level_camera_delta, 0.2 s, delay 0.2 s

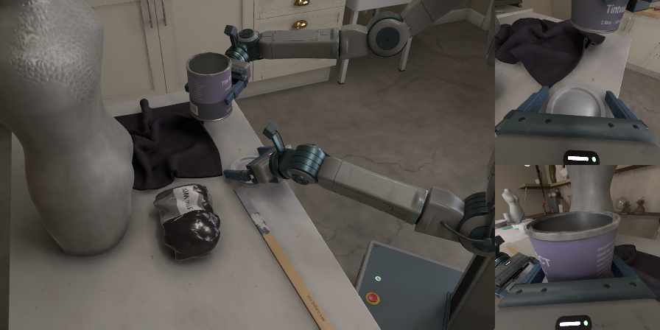R -94 612 948, -48 18 -86, -87 0 49, 106. L 0 739 832, -62 50 60, 70 0 72, 110. Camera 756, 0 67 74, 100 -1 0

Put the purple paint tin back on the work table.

R501498500500500500482 L508477494
